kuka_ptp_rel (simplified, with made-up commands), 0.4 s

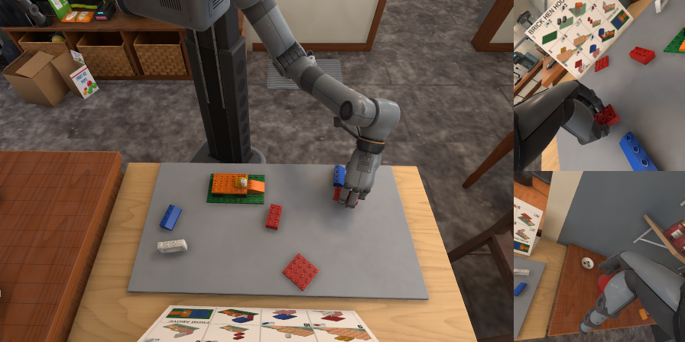R joints 97 40 -50 89 -112 102 -117, 526 43 476, 0 0 -100, 100 0 0, 96, tips 17 -13 122, 29 106 123, 6 107 125, -18 107 121. L joints -15 23 52 100 49 -77 -37, 295 651 52, 0 0 -100, -99 -16 0, 25, tips 17 -27 123, 26 -69 124, 6 -69 124, -13 -40 60. Torso joints 754. Base. Camera 768 633 743, -51 -27 -81, -45 89 -2

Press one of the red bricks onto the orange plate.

L: PTP_REL {A1 -0.04, A2 0.05, A3 0.06, A4 0.24, A5 0.03, A6 -0.19, A7 0.17}
L: GRIP(10.6)
L: SET_ring({ring_x -0.1, ring_y -1.0, ring_z -1.3})
